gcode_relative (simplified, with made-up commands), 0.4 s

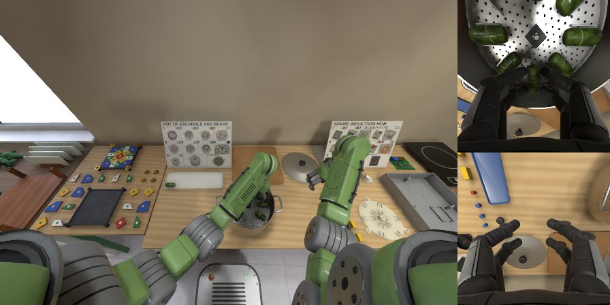R 455 -413 202, 0 0 -100, 0 100 0, 43, tips 18 -30 146, 18 30 146, -18 30 146, -18 -30 146. L 449 -142 134, 5 -5 -100, 69 73 0, 20, tips 18 18 146, 18 -18 146, -18 -17 146, -18 18 146. Base. Head 0 49. Camera 111 -3 831, 65 0 -76, 0 -100 0

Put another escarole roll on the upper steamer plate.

T1 G91 G1 X0.0 Y0.0 Z0.0 A0.0 B0.0 C0.0 S43.6
T2 G91 G1 X1.1 Y1.8 Z0.0 A0.0 B0.0 C0.0 S5.2
